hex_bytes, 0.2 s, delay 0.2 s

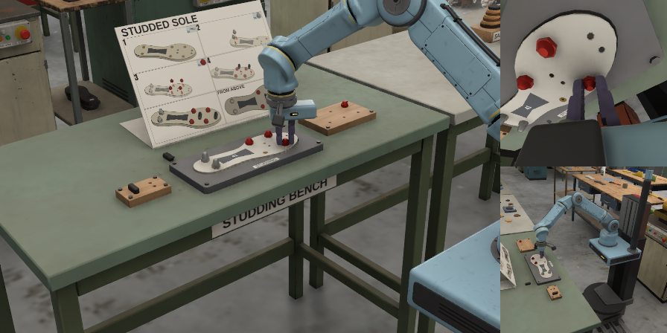R 55 690 1498, 0 100 0, 99 0 10, 16. Base. Camera 1608, -1 45 89, 100 3 0

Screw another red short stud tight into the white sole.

82B80E80180A7F9D9BFFF800800800
